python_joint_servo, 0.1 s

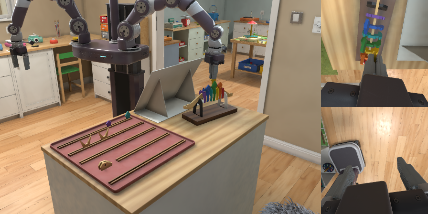R joints 43 22 28 103 0 27 -43, 322 -432 198, 0 0 -100, 0 -100 0, 94. L joints 99 39 23 70 0 48 -123, -12 665 212, 0 0 -100, -41 -91 0, 5. Torso joints 782. Base. Camera 1382 1152 650, -80 -46 -39, -50 87 0
right.servo_j([0.750, 0.390, 0.487, 1.796, 0.000, 0.470, -0.750])
right.gripper.move(0.094)
left.servo_j([1.722, 0.685, 0.403, 1.218, 0.003, 0.836, -2.149])
left.gripper.move(0.005)
torso.move(0.782)
base.move(0.000, 0.000, 0.000)

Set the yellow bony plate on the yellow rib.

left.servo_j([1.723, 0.694, 0.405, 1.214, 0.003, 0.831, -2.158])
left.gripper.move(0.000)
